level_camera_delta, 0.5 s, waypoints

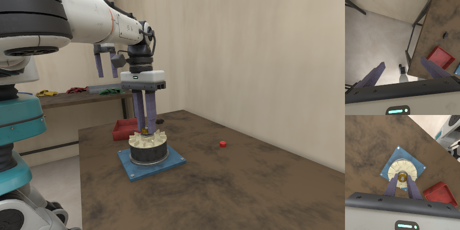R -86 186 496, 0 100 0, -82 0 57, 31. L -351 53 968, 0 100 0, 78 0 -63, 128. Base. Camera 292, -1 29 96, 100 5 0

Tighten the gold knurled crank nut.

R500500500500546500469 L500500500 B500500500
